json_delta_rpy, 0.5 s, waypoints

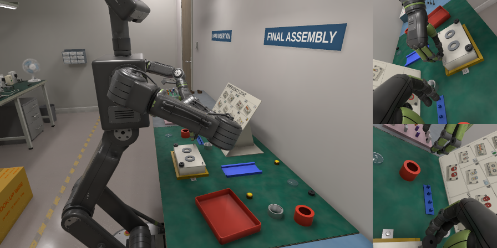R 308 89 96, 0 0 -100, 51 86 0, 15, tips 15 31 125, 24 62 125, 6 59 125, -10 43 56, -22 42 51. L 302 298 152, -1 -1 -100, -25 97 -1, 61, tips 15 -9 125, 23 -85 126, 6 -84 125, -10 -40 66, -22 -39 60. Base. Camera 93 -901 564, 17 92 -37, 98 -18 -1

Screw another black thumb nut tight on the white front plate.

{"right": {"position": {"x": 1.7, "y": -0.3, "z": -12.0}, "rotation": {"roll": 0.1, "pitch": 0.1, "yaw": 0.0}, "grip": 0.01, "thumb": {"thumb_x": 1.9, "thumb_y": 14.9, "thumb_z": -4.1}, "index": {"index_x": -1.5, "index_y": -7.7, "index_z": -2.5}, "middle": {"middle_x": -0.3, "middle_y": -6.6, "middle_z": -2.7}, "ring": {"ring_x": 0.2, "ring_y": -0.5, "ring_z": 0.1}, "little": {"little_x": 0.5, "little_y": -0.4, "little_z": 0.6}}, "left": {"position": {"x": 0.2, "y": -0.4, "z": -0.1}, "thumb": {"thumb_x": 0.1, "thumb_y": 0.2, "thumb_z": 0.0}, "index": {"index_x": 0.0, "index_y": -0.4, "index_z": -0.8}, "ring": {"ring_x": 0.0, "ring_y": 0.0, "ring_z": 0.1}, "little": {"little_x": 0.2, "little_y": 0.2, "little_z": -0.1}}, "base": {"forward": -0.1, "left": 0.0, "turn_left": 0.0}}
